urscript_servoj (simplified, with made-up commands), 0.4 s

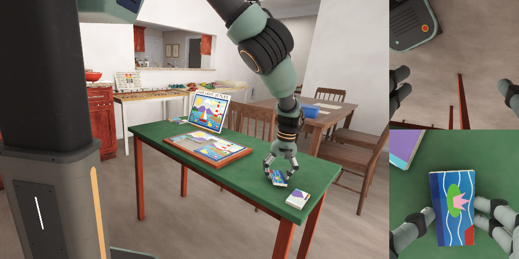R joints -16 47 55 61 -53 -121, 235 -621 26, 0 0 -100, 1 100 0, 44, tips 0 -31 145, 12 30 146, -12 30 146. L joints -23 14 125 13 -102 -110, 291 275 185, 0 0 -100, 47 89 0, 103, tips 0 61 145, 12 -59 147, -12 -59 147. Torso joints 873. Base. Camera -488 -393 422, 94 13 -32, 16 -99 5
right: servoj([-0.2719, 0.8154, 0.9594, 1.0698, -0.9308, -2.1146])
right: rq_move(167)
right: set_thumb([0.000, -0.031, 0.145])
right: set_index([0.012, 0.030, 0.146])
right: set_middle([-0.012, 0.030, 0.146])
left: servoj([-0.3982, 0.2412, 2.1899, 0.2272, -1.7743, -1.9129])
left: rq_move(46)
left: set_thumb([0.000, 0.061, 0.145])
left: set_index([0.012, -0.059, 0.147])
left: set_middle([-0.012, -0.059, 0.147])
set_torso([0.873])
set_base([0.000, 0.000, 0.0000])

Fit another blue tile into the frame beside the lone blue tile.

right: servoj([-0.3851, 0.8470, 1.3294, 0.9451, -1.0367, -1.6711])
right: rq_move(197)
right: set_thumb([0.000, -0.022, 0.143])
right: set_index([0.012, 0.023, 0.145])
right: set_middle([-0.012, 0.023, 0.145])
left: servoj([-0.3976, 0.2423, 2.1888, 0.2282, -1.7737, -1.9127])
left: rq_move(45)
left: set_index([0.012, -0.060, 0.147])
left: set_middle([-0.012, -0.060, 0.147])
set_base([0.000, 0.000, -0.0003])
